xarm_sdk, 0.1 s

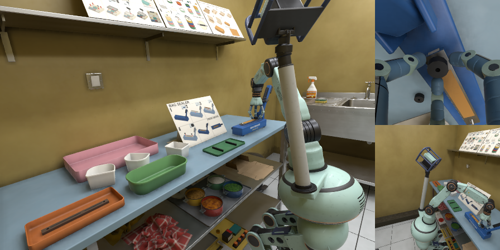R 378 -351 90, 1 0 -100, -51 86 0, 35, tips 0 -25 146, 22 12 146, -22 13 146. Base. Camera -315 979 435, 71 -65 -25, -69 -73 -7
arm.set_servo_cartesian([377.5, -351.3, 90.1, 180.0, 0.4, -149.6])
arm.set_gripper_position(209)
arm.move_thumb(0.0, -25.4, 146.0)
arm.move_index(22.2, 12.4, 146.2)
arm.move_middle(-22.2, 12.6, 146.4)
base.move(0.0, 0.0, 0.0)

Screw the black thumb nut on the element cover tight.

arm.set_servo_cartesian([377.6, -351.3, 90.2, 180.0, 0.4, -150.1])
arm.set_gripper_position(158)
arm.move_thumb(0.0, -21.4, 146.0)
arm.move_index(18.2, 10.4, 146.2)
arm.move_middle(-18.2, 10.6, 146.4)
base.move(0.0, 0.2, 0.0)
